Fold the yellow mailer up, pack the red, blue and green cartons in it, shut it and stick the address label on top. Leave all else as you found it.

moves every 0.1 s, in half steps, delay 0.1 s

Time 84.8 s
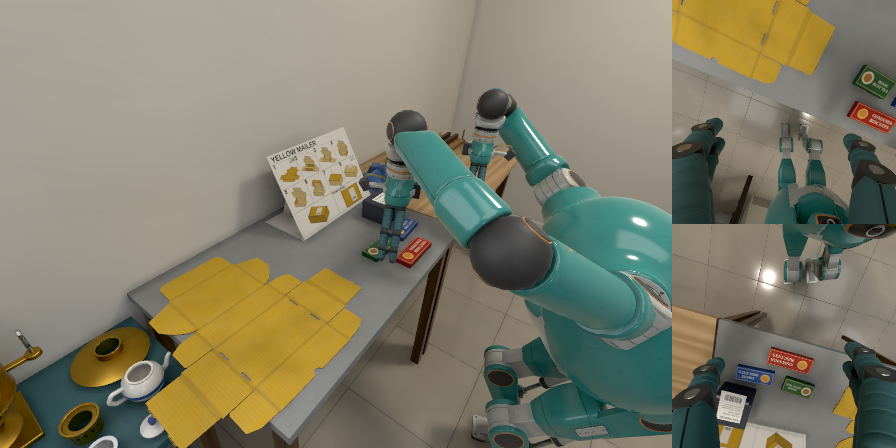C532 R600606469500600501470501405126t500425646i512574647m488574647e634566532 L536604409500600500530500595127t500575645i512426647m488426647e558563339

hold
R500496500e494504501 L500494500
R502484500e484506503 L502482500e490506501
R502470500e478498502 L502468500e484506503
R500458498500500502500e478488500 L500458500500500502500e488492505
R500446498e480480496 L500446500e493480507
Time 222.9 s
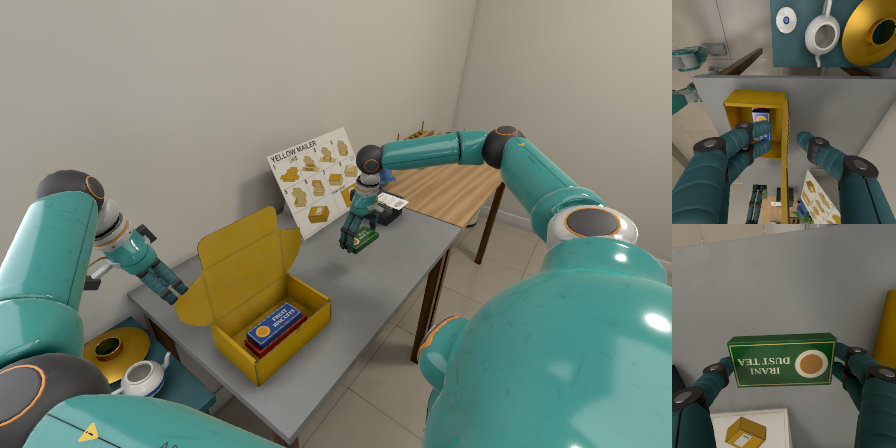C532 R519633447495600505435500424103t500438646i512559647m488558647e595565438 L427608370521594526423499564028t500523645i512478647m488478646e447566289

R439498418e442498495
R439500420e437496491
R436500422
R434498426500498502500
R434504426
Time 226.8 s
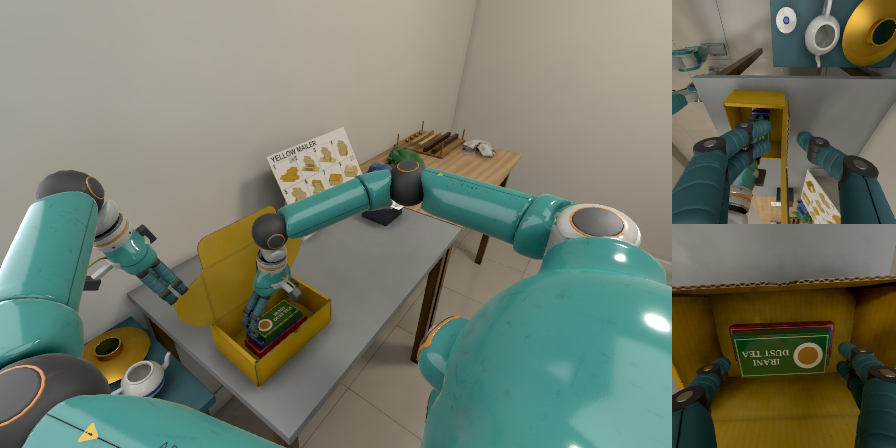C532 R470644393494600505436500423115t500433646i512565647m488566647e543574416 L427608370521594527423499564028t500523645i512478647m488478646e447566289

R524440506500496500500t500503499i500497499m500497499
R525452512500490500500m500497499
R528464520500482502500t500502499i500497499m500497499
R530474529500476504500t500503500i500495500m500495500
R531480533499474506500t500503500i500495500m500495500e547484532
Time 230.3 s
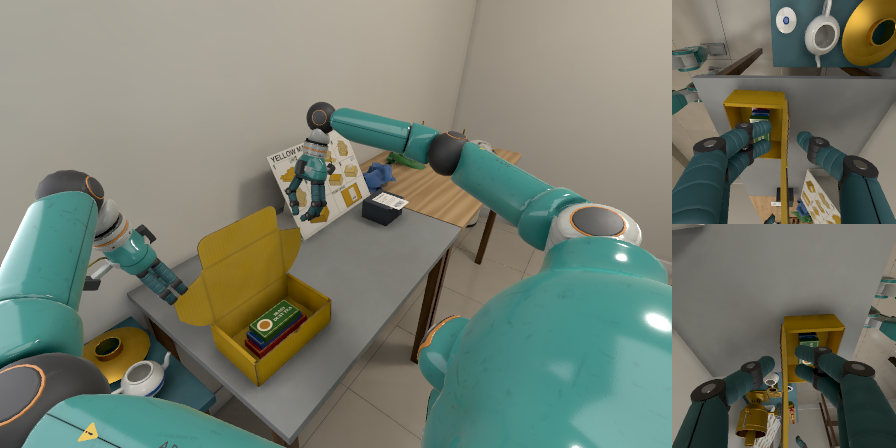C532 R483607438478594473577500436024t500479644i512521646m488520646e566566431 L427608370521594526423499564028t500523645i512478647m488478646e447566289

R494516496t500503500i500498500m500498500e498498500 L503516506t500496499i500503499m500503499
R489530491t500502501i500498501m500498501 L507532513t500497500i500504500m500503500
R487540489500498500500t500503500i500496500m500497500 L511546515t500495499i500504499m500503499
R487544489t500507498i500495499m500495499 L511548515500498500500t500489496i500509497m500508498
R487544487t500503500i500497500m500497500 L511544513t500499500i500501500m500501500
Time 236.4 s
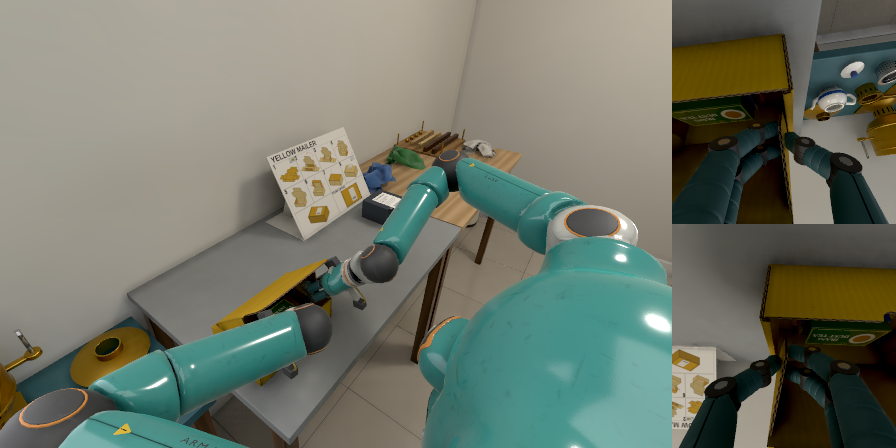C532 R491639406443568547442508419002t500489645i512511647m488505645e570577433 L459640367441566546431487429000t500507643i512490646m488495643e446578288

R512486495502496496500t500492499i500507499m500510501
R525472488504494496500t500494500i500503499m500507501
R541460493503494494500t500491500i500505500m500509502
R551452508501494492500t500493500i500504500m500507501
R557456541499494490500t500497500m500506501 Lt500476485i500526484
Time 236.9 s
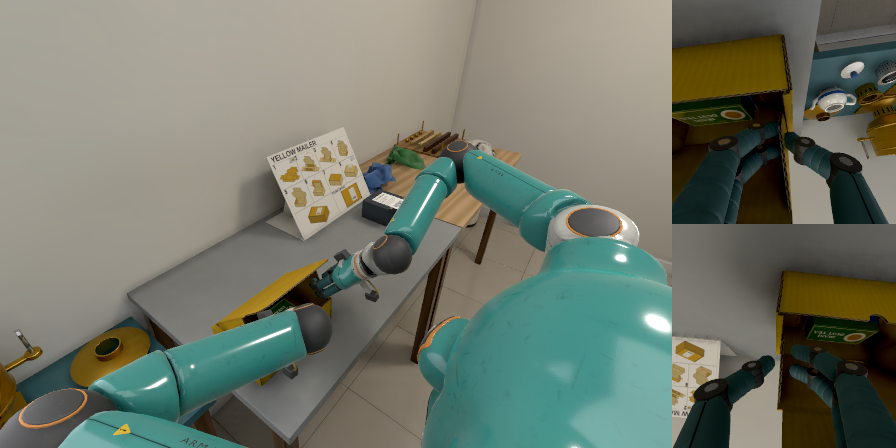C532 R500630405444569545447513416022t500478645i512518647m488516646e577569436 L459640367441567546431487429000t500507643i512491646m488495644e446578288

R551466565497494488500m500504500e601444515
R535464559501486484500i500501500
R517456536508478481500i500501500m500502500
R503452514512474481500i500501500
R494452499514472481500
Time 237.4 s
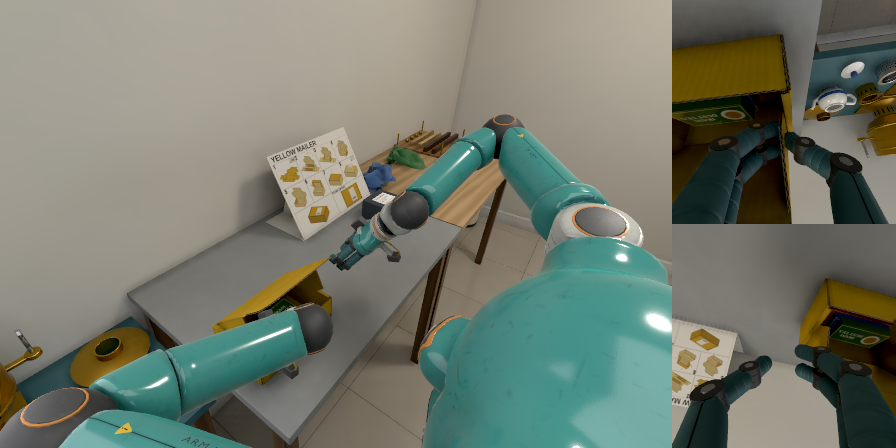C532 R508619416448576540464523410025t500478645i512520647m488520646e595556437 L459640367441567546431487429000t500507643i512491646m488495644e446578288

R491454493516472481500
R491456493516472481500t500499500i500501499m500501500
R491456493516472481500i500501499 L500506502
R489458491516472481500i500501500 Li500527484m500513495
R487460487515470483500
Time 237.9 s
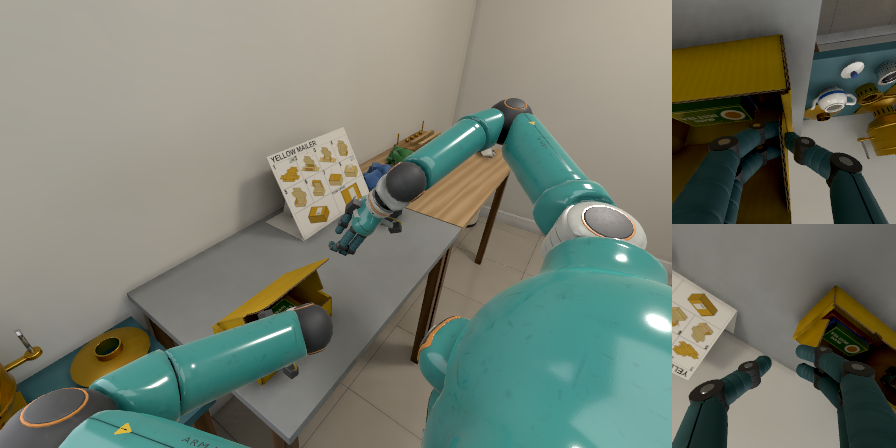C532 R506607414452579538494540409027t500477645i512521646m488521646e594548434 L460640367441567546431487429000t500507643i512491646m488495644e446578288

R487464485517470483500m500501500
R488468481517472483500
R484472477517472485500
R482476472519472486500e467474487
R482480470519472486500e465474485
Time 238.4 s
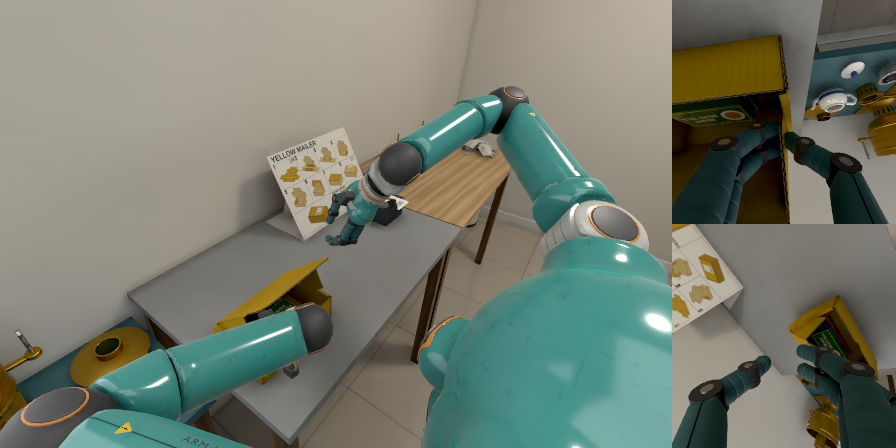C532 R502599408453580538525554419027t500477645i512522647m488522646e587541431 L460640368441567546431487429000t500507643i512491646m488494644e446578288

R481484466519470488500e463478485 Lt500476486i500527483
R481488462519470488500t500499500i500501500
R479490460521472488500
R478492458521472490500
R478492458521470490500
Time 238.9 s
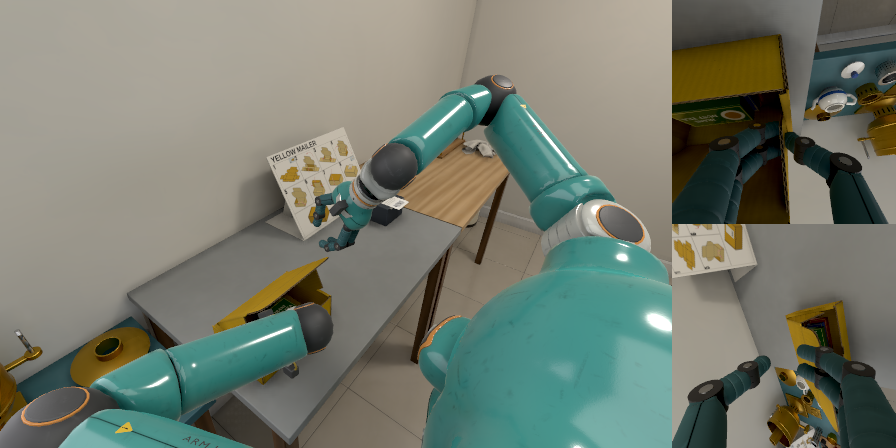C532 R497595397451577541551563441029t500477645i512522647m488522646e576536426 L460639368441567546431487429000t500507643i512491646m488494644e446578288

R480494458519470490500
R480498456519470492500
R476500450517468493500m500501500
R477508446512466499500
R477516444506464504500 Li500528482m500513495
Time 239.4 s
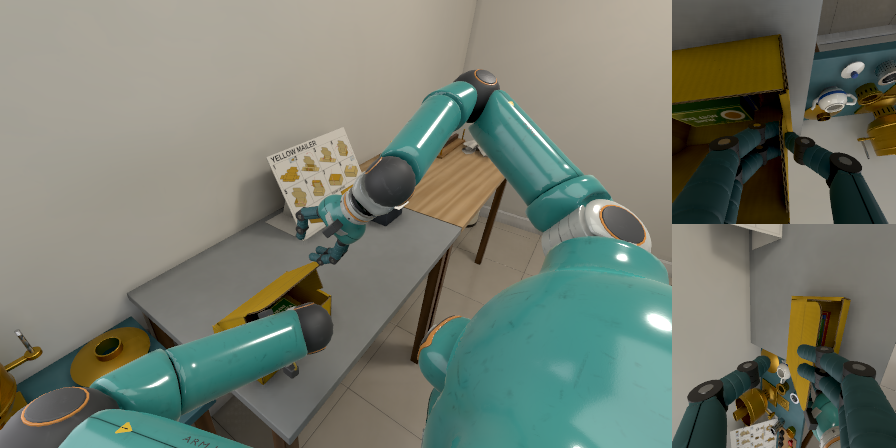C532 R491595384444574538569567471029t500476645i512522647m488523647e566534421 L460639367441567546431487429000t500507643i512491646m488494644e446578288

R479526444497466508500e482516498
R479532446493466513500
R480534452491470513500
R483530460489476511500
R490518475493486507500
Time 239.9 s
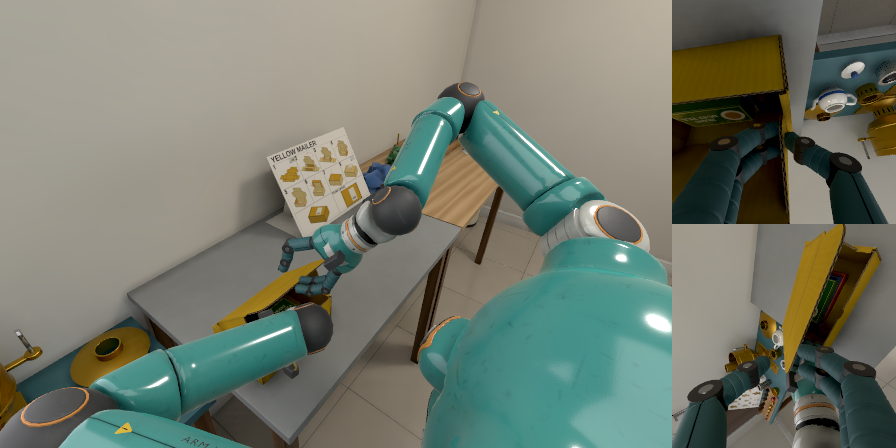C532 R485602370430569516568572487029t500476645i512523647m488523647e562541423 L460640368441567546431487429000t500507643i512491646m488494644e446578288

R497506492498494504500
hold
hold
hold
R497518512500498500500
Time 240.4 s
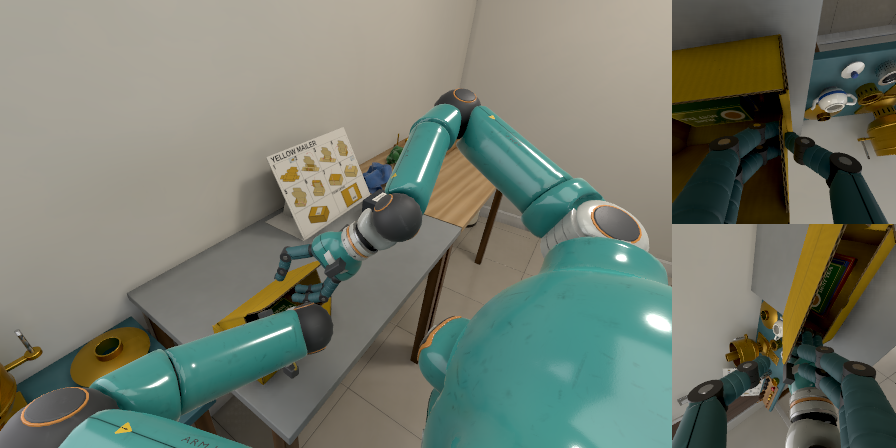C532 R485603369428568514567573488029t500476645i512523647m488523647e562543423 L460640368441567546431487429000t500507643i512491646m488494644e446578288

R494536524500494498500
R488542525
R484534519498498498500 Lt500482490i500522487m500509497
R487520509 L500506500t500494497i500508496m500503499
L502506502t500501500i500499500m500499500
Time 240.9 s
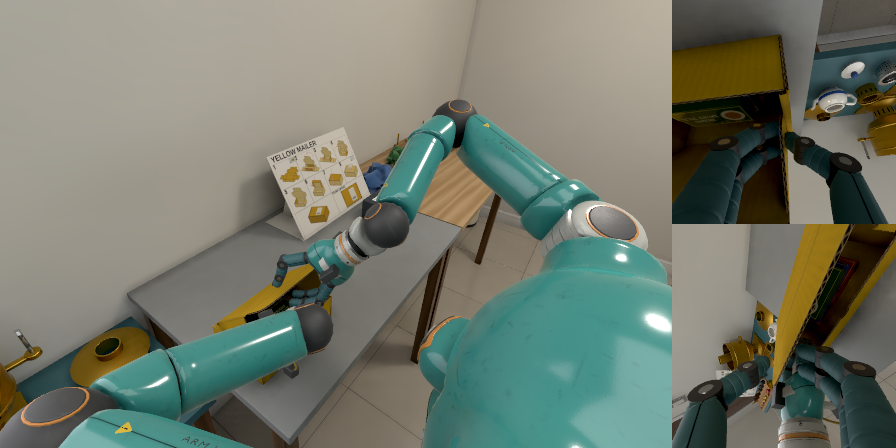C532 R482611373429569511569572489029t500476645i512523647m488523647e563549426 L460640368441567546431487429000t500507643i512491646m488494644e446578288

L502506504496498498500t500502500i500498500m500498500
L502504504t500499500i500499500m500499500
L504502504498498500500t500500499i500499500m500499500
L506498501t500503500i500496500m500496500
L515488491t500507501i500494500m500492501
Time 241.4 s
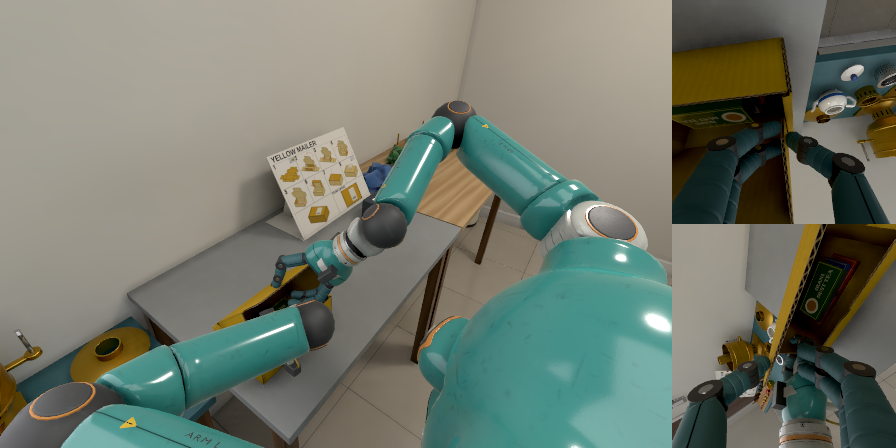C532 R481611374429569511569572489029t500476645i512523647m488523647e563549426 L461640368441568544432487428004t500511644i512488646m488492645e447578290

L522474482498500502500t500508501i500495500
L517466471498500498500t500508501i500494500m500492501
Rt500500501 L507466462499502492500m500494501
R500502500 L489474461499502488500t500505501i500494500m500493501
L477484462499500484500t500505501m500494501
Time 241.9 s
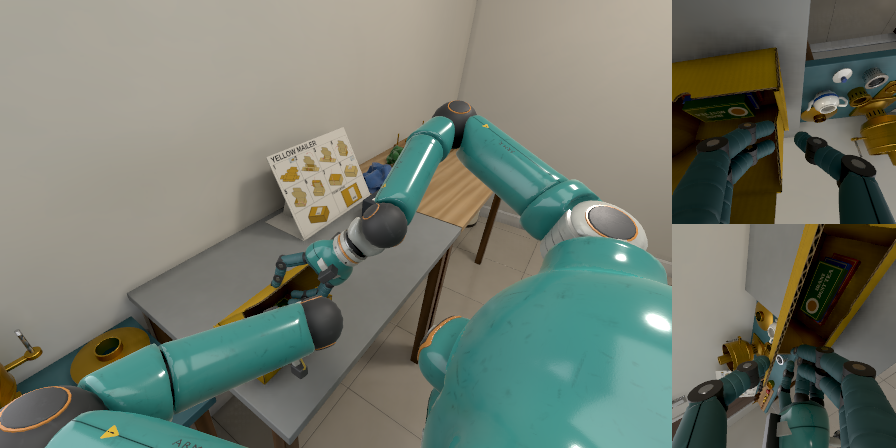C532 R482611374429569511568572489030t500476646i512523647m488523647e563549426 L463632360445571544430489429023t500521645i512480646m488481646e445573283

L473490466500500482500t500505500i500495500m500494500
Rt500500499 L471492467500500482500t500504500i500496500m500497500
L474494476500500482500t500505500i500494500m500495500
L477498482500502482500t500504500e501478446
Rt500501500 L479502490500502480500t500506500i500494500m500495500
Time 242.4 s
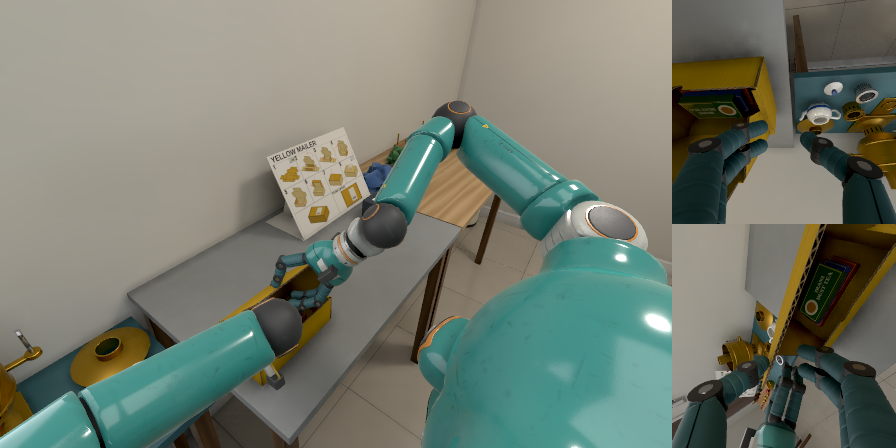C532 R482612374429569511569572489030t500475645i512523647m488523647e563549426 L457631352458579544429501429038t500528645i512473646m488473647e444567265

Rt500501500 L480506494500500480500t500504500i500496500
L482508498500500482500t500505500i500495500m500495500
L484510501500500482500t500504500m500496500
Rt500501500 L486512503500500480500t500506500i500495500m500494500
L486514505500500480500t500504500m500496500
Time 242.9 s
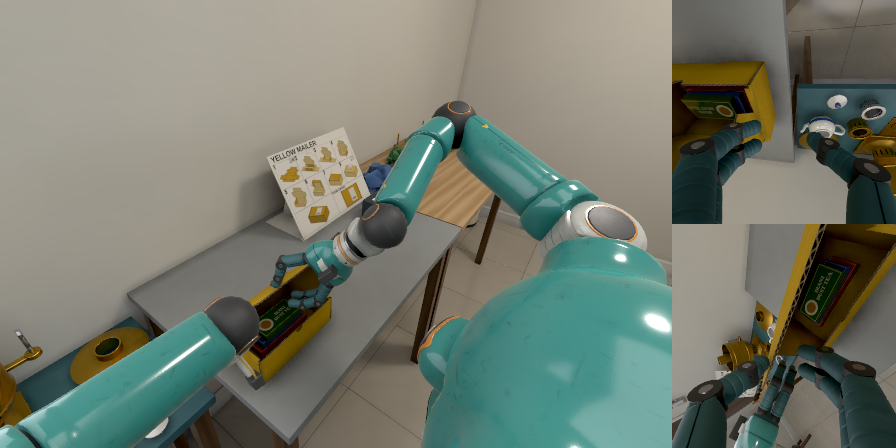C532 R482611374429569511568572489030t500475646i512523647m488523647e563549426 L453633352473586544430514430051t500535645i512467646m488467647e444566258

L485514507500502480500t500505500i500494500m500494500
L487514509500502480500m500496500
Rt500501500 L487516509500500480500t500506500i500494500m500494500
L487516509500500482500t500504500i500496500m500496500
L487516509502500482500t500506500i500494500m500494500
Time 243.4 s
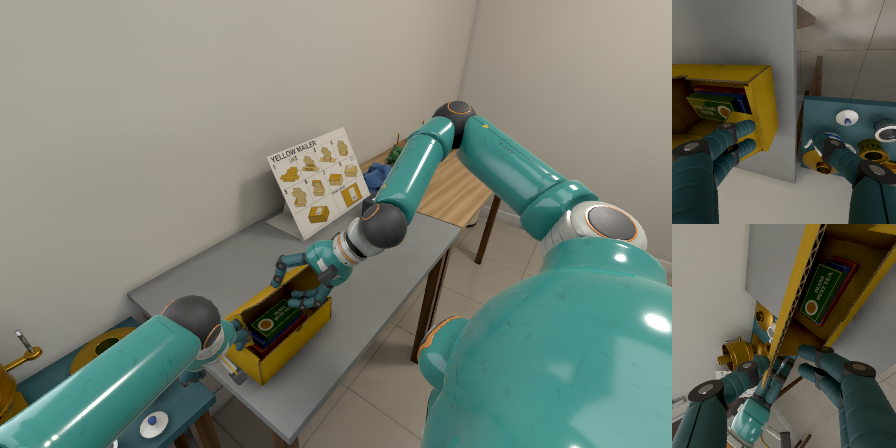C532 R482611374429569511568572489030t500476646i512523647m488523647e563549426 L449637354490589544434527430066t500542645i512459646m488460647e444568257

L487516509502500480500t500503500i500496500m500496500
Rt500501499 L487516507500500480500t500506500i500494500m500494500
L487516507500502482500t500504500i500496500m500496500
L487516509500502482500t500506500i500494500m500494500
Rt500501500 L487514509500500480500i500496500m500496500
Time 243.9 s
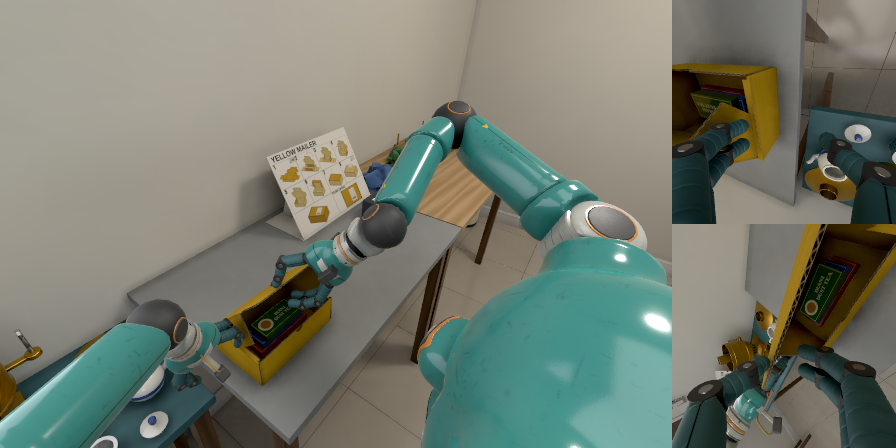C532 R481611374429569511569572489030t500476645i512523647m488523647e563549426 L446641356506590544439538431079t500549645i512453646m488453647e444571258

L487516509500500480500t500506500i500494500m500494500
L487516509500500482500t500503500i500497500m500497500
L487516509500500482500t500505500i500494500m500494500
L487514507502500482500t500504500i500496500
L494510503501500488500
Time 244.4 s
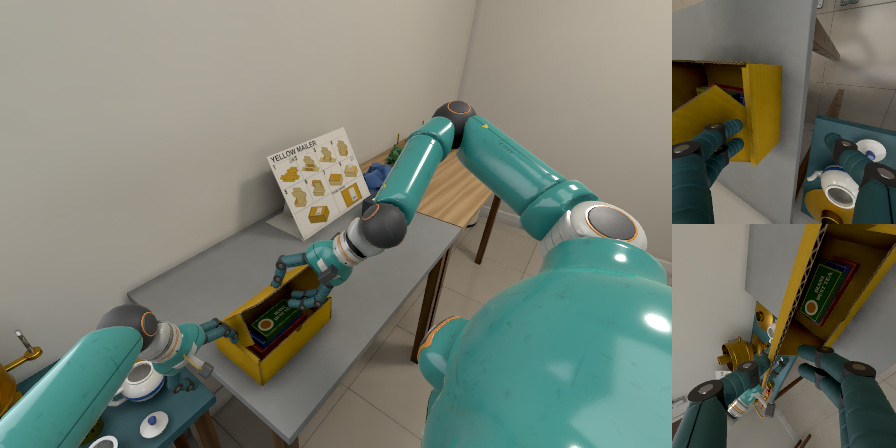C532 R482611374429569511569572489030t500476645i512523647m488523647e563549426 L443645359523587544447549431094t500556646i512445647m488445647e443578261

hold
hold
hold
L502518502
L503532506500502500500e501510512
L503534506
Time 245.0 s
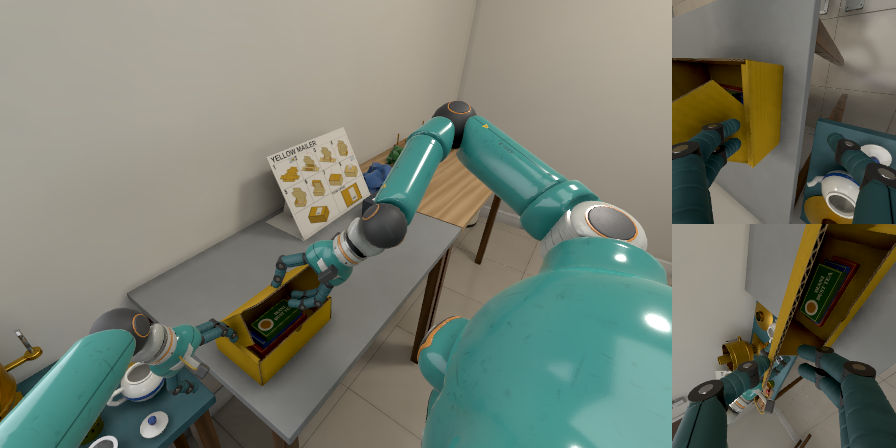C532 R482611374429569511568572489030t500476645i512523647m488523647e563549426 L443648359524586544448550431096t500557646i512445647m488444647e444580263

L500526504
L502528500
L502530500
L504528500m500503500
Rt500500501 Li500506502m500505501
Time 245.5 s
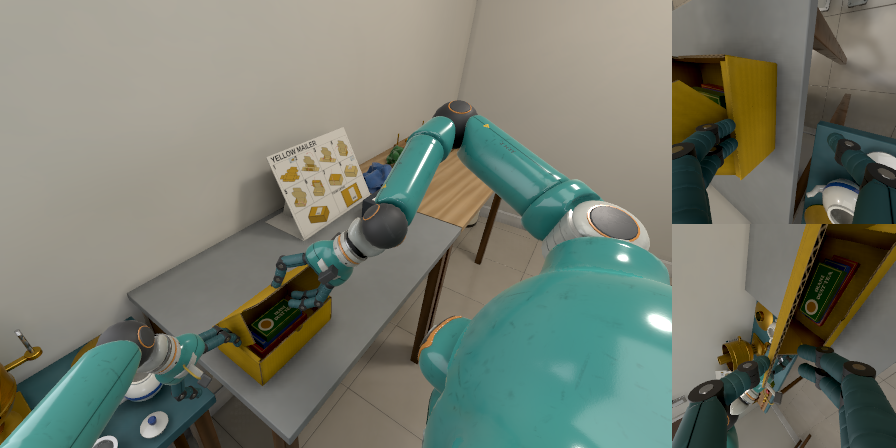C532 R482611373429569511568572489029t500476645i512523647m488523647e563549426 L443653360525585547448552433101t500557646i512439645m488439646e444583263

Li500508503m500507501
Li500510503m500508502
Rt500500499 Li500511504m500509502
Li500512504m500510502
Rt500501499 Li500512504m500510502
R498498504 Li500513503m500510502
L504522500i500514503m500510502
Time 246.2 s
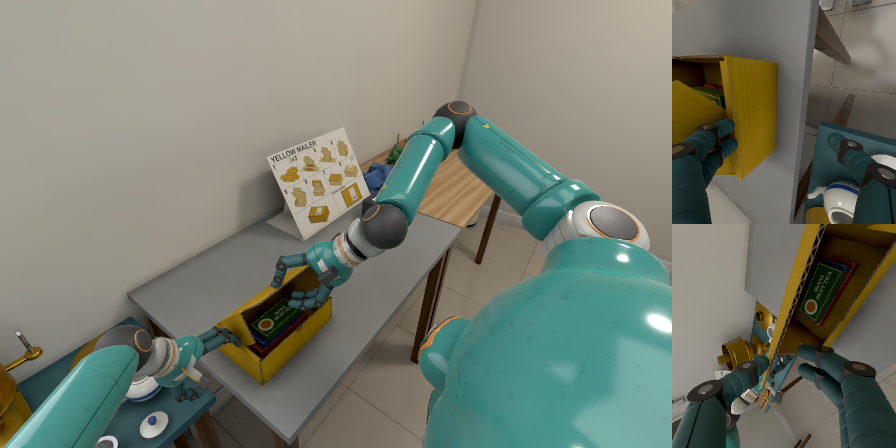C532 R482611373429569511569572489030t500476645i512523647m488523647e563549426 L443653360526584548448554434100t500557646i512440646m488442646e444583263

Li500514503m500510502
Li500514503m500510502
Li500515503m500511502
R502502500500502496500 Li500515503
R509506493499502490500 Li500515503
R519524484497500484500m500499500 Li500516503
R528548476496500478500t500502500 Lm500510501
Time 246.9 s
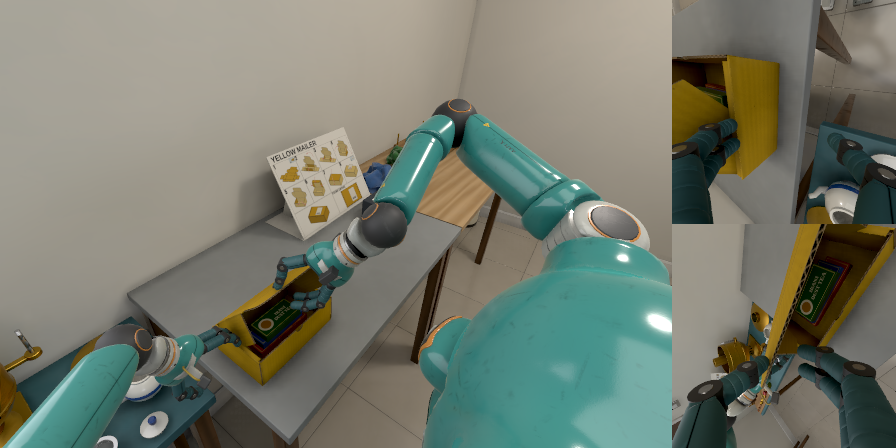C532 R484613372434574511573567488030t500475645i512523647m488523647e561548425 L443652360526584548448554434098t500557646i512442646m488443647e444583263

R532568473496500478500i500498500m500498500 Lm500510501
R530576474496500482500t500508498i500494499m500495499 Li500516503m500510501
R526578480497500484500t500514495i500489497m500490497 Lm500510501
R517574487497500488500t500508497i500494498m500495498 Li500516502
R511570491499500490500t500503500i500498500m500498500 Li500517502
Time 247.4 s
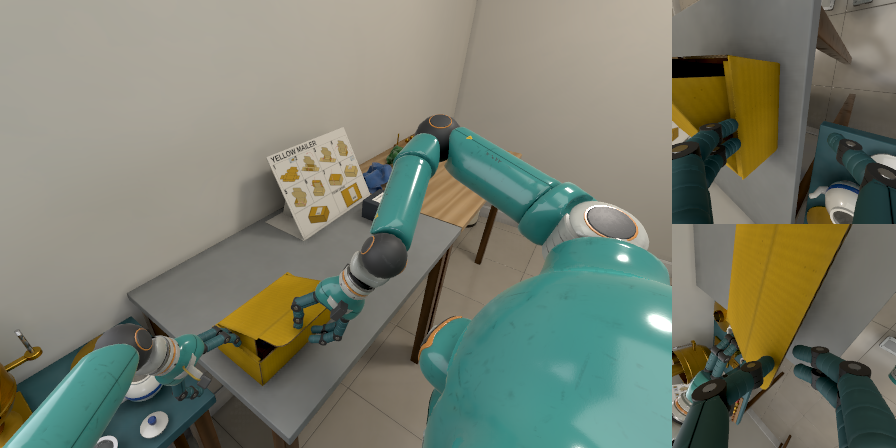C532 R492633365447584509583554486013t500485643i512514645m488515644e554557423 L443652360526584548448554434097t500557646i512443646m488444647e444583263

R506568495499500492500t500500501m500500501
R500560498i500500501e484536495
R496554504500500502500t500501500i500499500m500499500
R489546507501500508500t500502500i500498500m500498500 Lm500509501
R487544509501500510500t500502500i500497500m500498500
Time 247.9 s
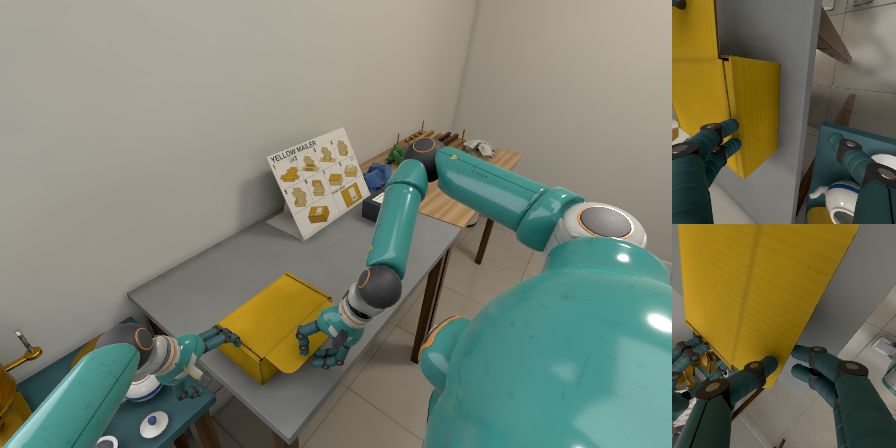C532 R492648365447584509583554486013t500486643i512517646m488515645e550568422 L443652361526584548448554434096t500557646i512443646m488445647e444583263

R489542507501500510500t500503500i500495499m500497500 Li500517502
R496540504501500508500t500504499i500494498m500497499
R500536500t500505499i500494498m500496499 Lm500508501
R502532500t500505499i500495499m500496499
R500524502t500505499i500496499m500496499
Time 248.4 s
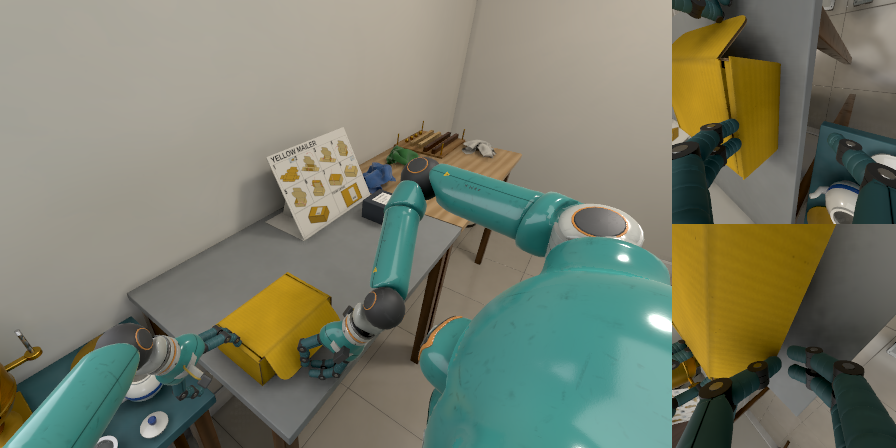C532 R492658365442581510580559487002t500491642i512510645m488510645e550578422 L443652361526584548448554434096t500557646i512443646m488445647e444583263

R498512504t500492504i500505502m500505502
Rt500488505
Rt500486506 Li500517502m500507501
Rt500487505
Rt500488504
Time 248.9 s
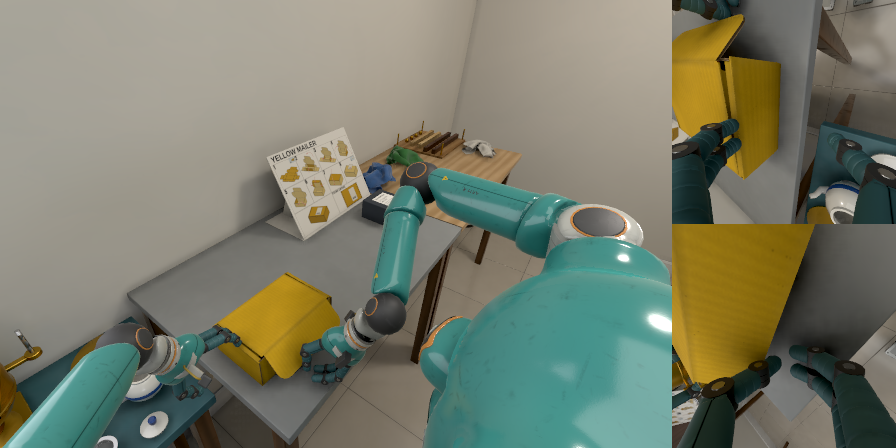C532 R492659365442581510580558487011t500487645i512514646m488515646e550579422 L443652361526584548448554434096t500557646i512444646m488445647e444583263

R498502502t500489503 L498502502500500500500
Rt500490502
Lm500504501
Li500510501m500498500
Rt500497500 Li500508501m500496500
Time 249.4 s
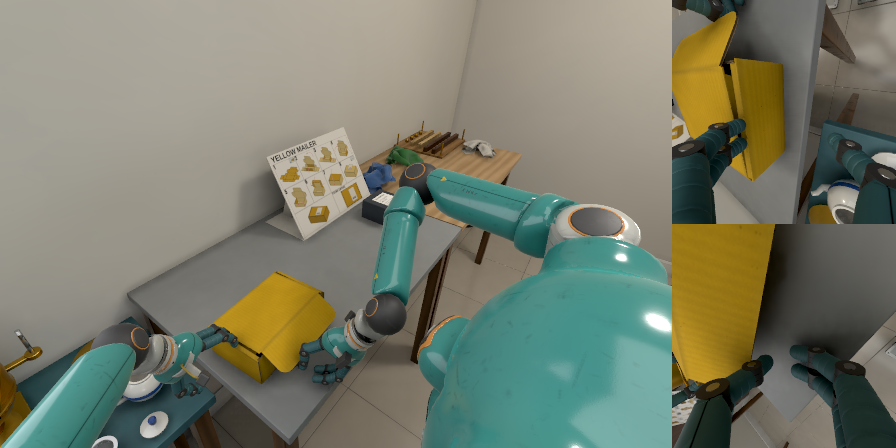C532 R493659365442581510580559487019t500479647i512514646m488515646e550580422 L443651361527583549449556434090t500557646i512451648m488451648e444583262

Rt500499500 Li500506501m500495499
Li500505500m500495499
R494500501t500500501 L502520496492502503500i500504500
R490498501t500501500 L504530494483502507500i500503500m500496499
R490498501 L507530493483502507500i500505501
Rt500499500 Li500506501
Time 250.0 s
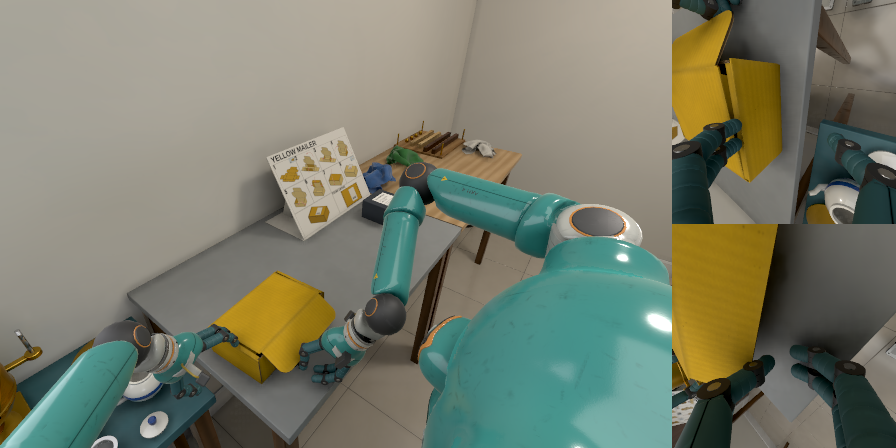C532 R492659365442581510580559487014t500483646i512514646m488515646e550579422 L442652360525585546448552432096t500557646i512444646m488444646e444582264

R494500503t500498500 Li500508502m500500501
L510526499m500501501
R494498503 Li500510503
R489496507500494500500 Lm500503501
R483496513500484500500t500497501 Li500511503
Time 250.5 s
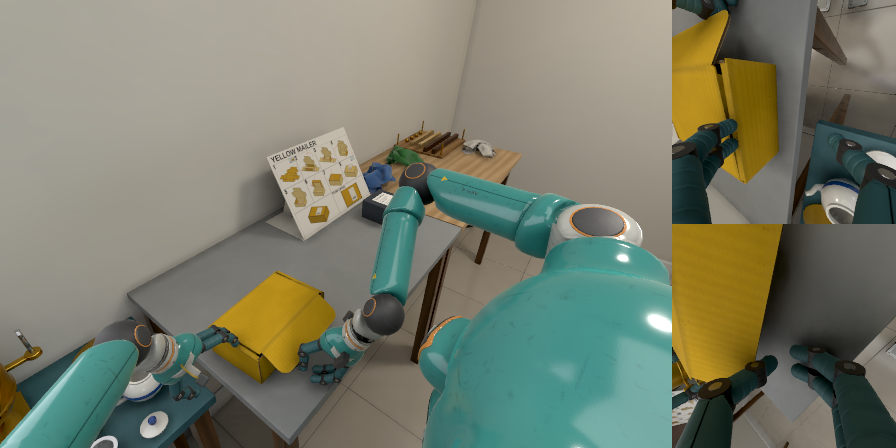C532 R492659365442581509580558487013t500485645i512514646m488515646e550579422 L442652360525585546448552432098t500557646i512442646m488441646e444582263

R476490518500484500500 Lm500504502
R472482520 Li500511503
R470472518t500492503 Li500513503m500505502
R471464516500500500500t500489504 Lm500506502
R470462518t500487505 Li500515503m500507502
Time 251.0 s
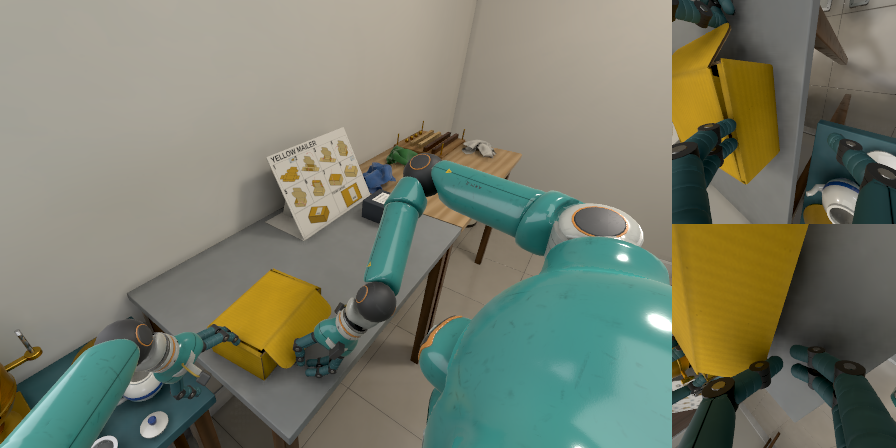C532 R488656368443582504582557494005t500492642i512514646m488515646e552573423 L442652361525585546449552432100t500557646i512441647m488440646e444582264

R468460517500500500500t500482506 Li500515502m500508502
R475470514t500480506 Lm500508501
Rt500483504 Li500516501
Rt500487503 Li500516501m500507501
Li500517501m500507501
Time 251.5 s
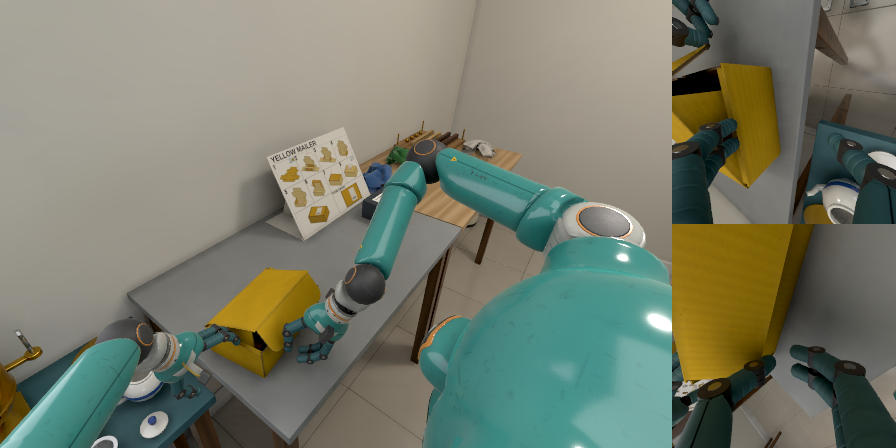C532 R484650370444582504582557494018t500480646i512514646m488515646e552567423 L442652361525585546449552432098t500557646i512441647m488443646e444582264

Rt500494502 Lm500507501
R494496501t500496501 Li500517501m500507501
Rt500498501 L507526493i500518501
Rt500499500 Lm500507501
R492502503501500512500t500501500 Lm500507502
R490508505502500524500 Li500518502
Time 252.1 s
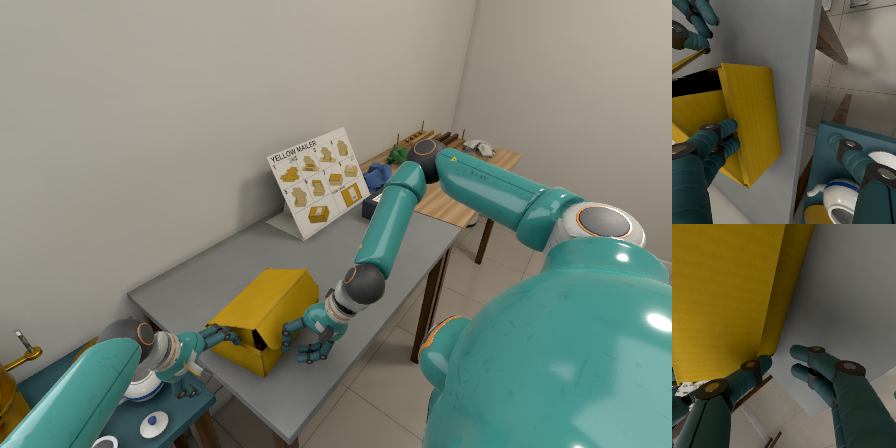C532 R484650370442582504581558494018t500479647i512514646m488515646e552569424 L443652361525585546449552432097t500557646i512442646m488444646e444582264

R490508505502500528500t500500501 Li500519502
R490504505502500528500t500501500
R487490507502500518500 Lm500508502
R485476509t500499500 Li500520502
R481466510500500498500t500498500
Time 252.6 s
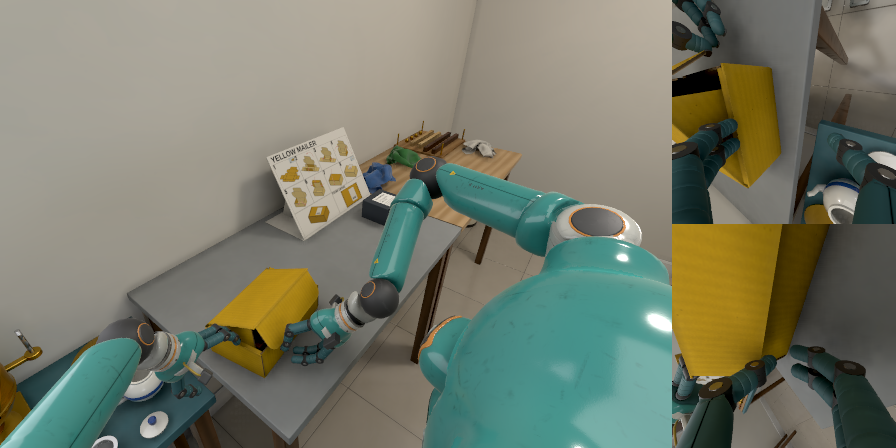C532 R481649371427568505568573495014t500484646i512514647m488515646e556577426 L443652361525585546449552432098t500557646i512442646m488443647e444582264

R483468511499500494500 Li500521501
R485476509 Lm500508501
hold
Rt500496501 Li500521501
hold
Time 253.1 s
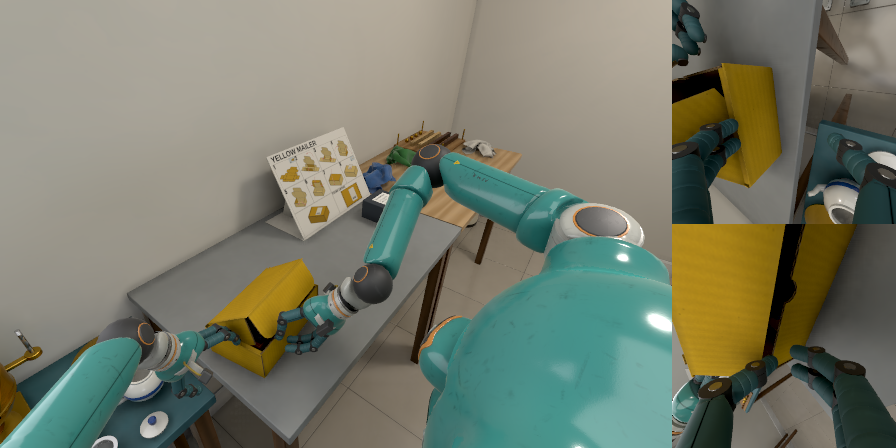C532 R479644372428570505569572495013t500484645i512514647m488515646e556571426 L443652361525585546449552432097t500557646i512443646m488444647e444582264

Li500521501
R489492507501500494500
R481482510499500488500 Li500522501
R475474512499500484500
R471472514500500482500
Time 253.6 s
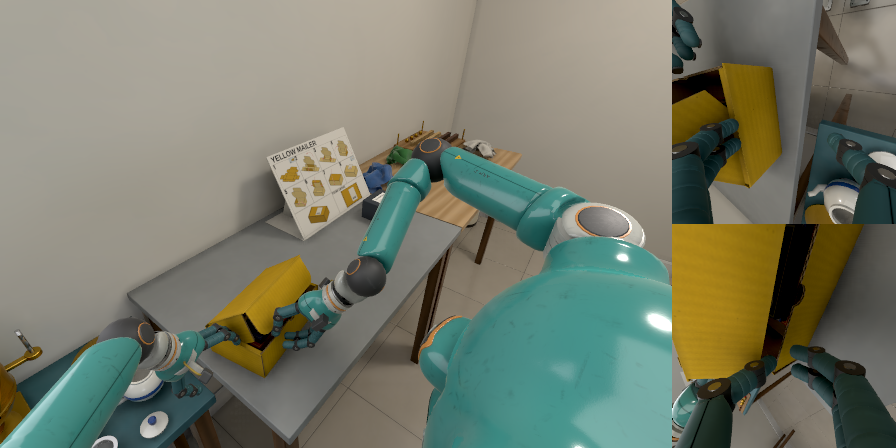C532 R476641373433574504574567495014t500484645i512514647m488515646e554564425 L443652361525585546449552432097t500557646i512443646m488445646e444582264

R466474517498500482500
R462476519498502482500
R462480519499502484500 Lm500506501
R466486517499500488500t500495501i500503500m500502500 Li500522501
R490490505
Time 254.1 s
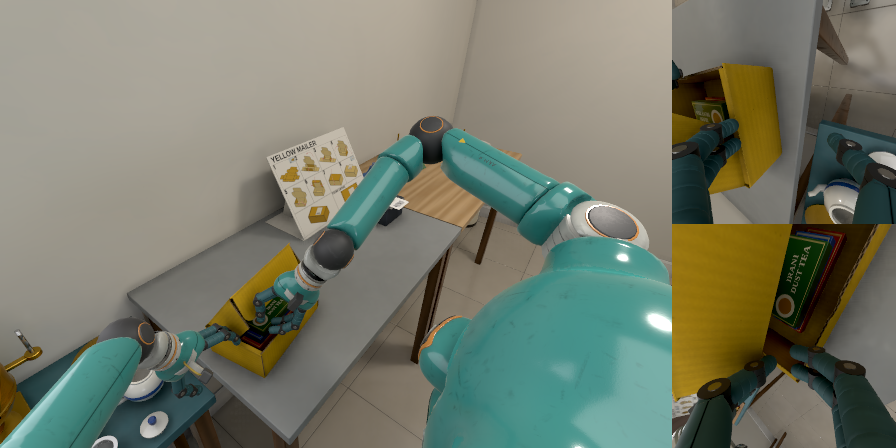C532 R468636377445583504583555494015t500483645i512515647m488515646e550554419 L443652361525585546449552432097t500557646i512443646m488444646e444582264

R519488492t500494501i500503500m500503500
R538482483500500502500t500493501i500504500m500504500 Li500523502
R542478481500500504500i500503500m500503500 Lm500506502
R541476485499500506500t500492500i500505500m500505500
R539472489499500506500i500503500m500503500
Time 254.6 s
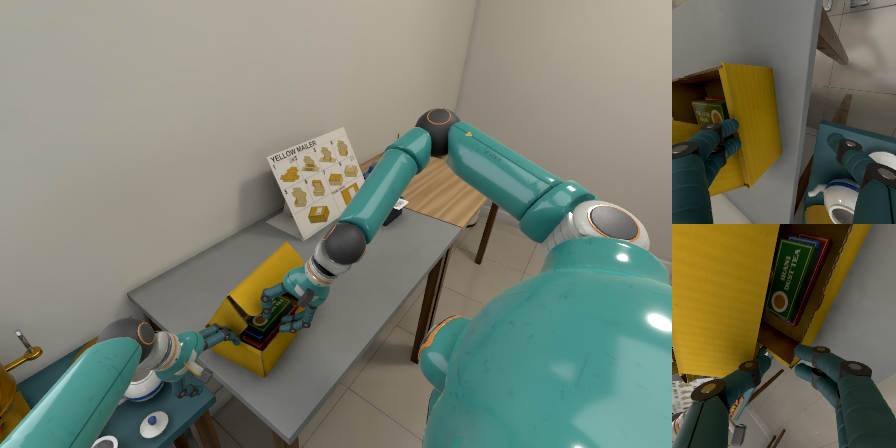C532 R477631374443582504582557494028t500475646i512520647m488520646e555551422 L443652361525585546449552432097t500557646i512443647m488444647e444582264

R535468493t500492499i500505500m500506500 Li500524501
R529464494t500498499m500504500 Lm500506501
R524460496500500496500t500499500i500506500m500506500
R522456500501500492500i500505500m500505500
R514458503497502488500t500498500i500506500m500506500
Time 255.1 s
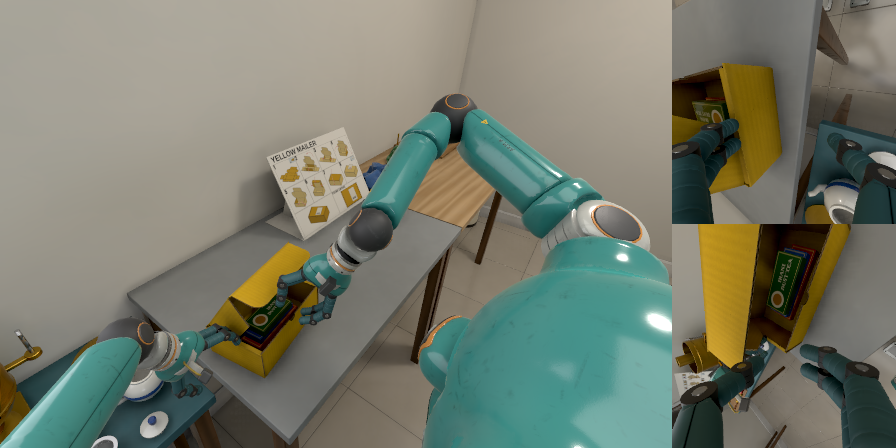C532 R486620373443582504582557494040t500470646i512527647m488527647e562542423 L443652361525585546449552432097t500557646i512443647m488444647e444582264

R505462508495504484500t500499500i500503500m500503500
R489470515492508479500t500496500i500505500m500505500
R472476524486512475500t500498500i500502500m500502500
R462484527482514470500t500495500i500505500m500505500 Li500524500m500505501
R457488528480514470500t500498500i500502500m500502500e471508487 Li500525500
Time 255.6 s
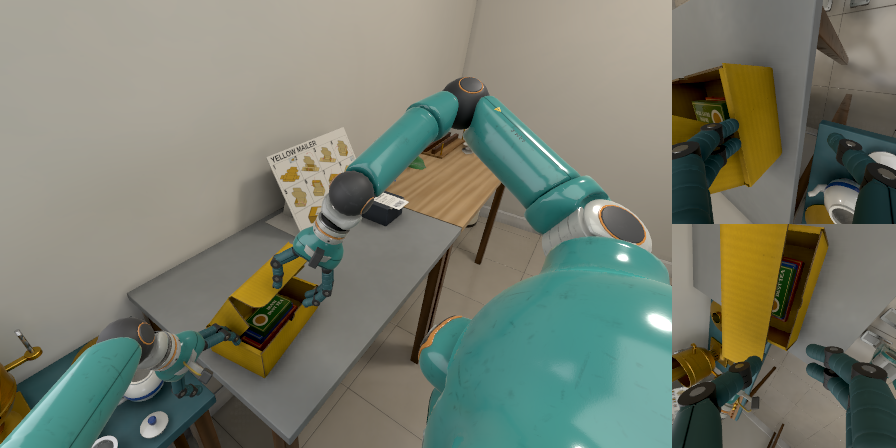C532 R483612377462592499591537482049t500466646i512532647m488533647e562537420 L443652361525585546449552432096t500557646i512443647m488445647e444582264

R457490528480514470500t500495500i500505500m500505500
R457490528482516470500t500498500i500502500m500502500
R457492528482516470500t500495500i500505500m500505500
R457492528482516472500t500498500i500503500m500502500 Lm500504501
R457492530482516472500t500495500i500505500m500505500
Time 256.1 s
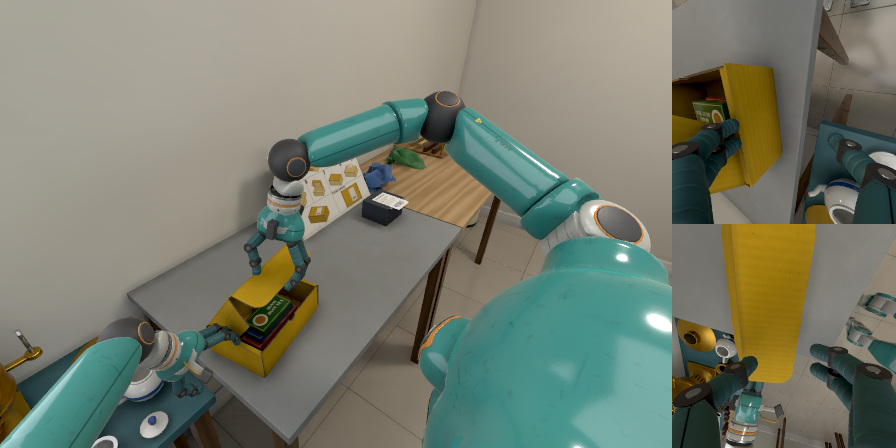C532 R473610383486598487594509467059t500461646i512537647m488537647e552542417 L443652361525585546449552432096t500557646i512444646m488445647e444582264

R457492530484514473500t500498500i500502500m500502500
R460494527486514473500t500495500i500505500m500505500
R464494523488512477500 Lm500503501
R474496518489510483500
R487500511
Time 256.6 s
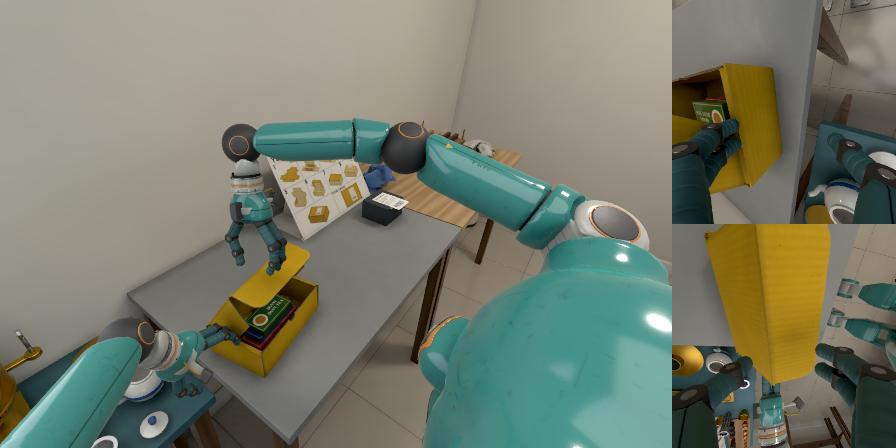C532 R463607389508596472588480456070t500456646i512543647m488543647e533555401 L443652361525585546449552432096t500557646i512444646m488445647e444582264

hold
R498500504
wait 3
Li500525501
R498502500
Lm500503501
R498502500 Lm500502500
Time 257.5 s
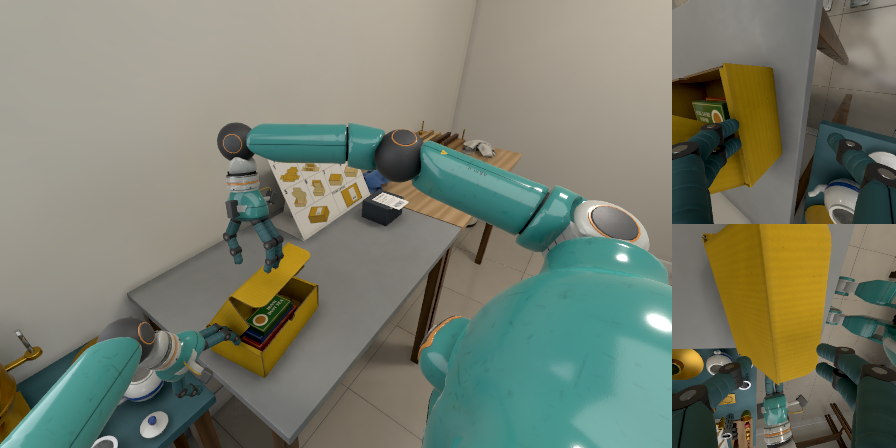C532 R463607390508596472587480456070t500456646i512543647m488543647e532555400 L443652361525585546449552432096t500557646i512443646m488444646e444582264

hold
Li500526501
R498504500
R496518496498500496500
R497536490495500494500t500502500i500498500m500498500 Lm500502501
R497540488t500504500i500497500m500497500
R499530490t500502500i500498500m500498500e500506502
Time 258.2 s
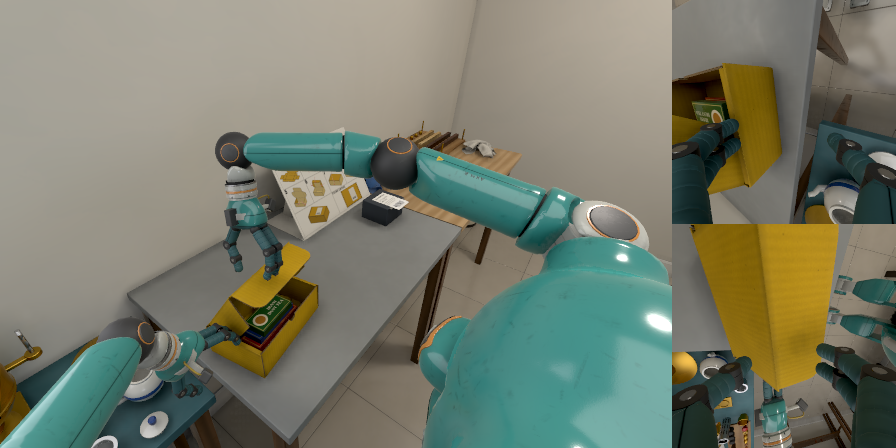C532 R463613388511595469587476456068t500457646i512542647m488542647e530560398 L443652361525585546449552432097t500557646i512443646m488444646e444582264

R501520492502498502500t500504500i500497500m500497500
R500514496504498504500t500512498i500490499m500490499
R502514498504500504500t500505500i500495500m500495500
R502512500503500506500t500507499i500493499m500494499 Li500527501
R502514498509500515500t500499501i500498501m500499501
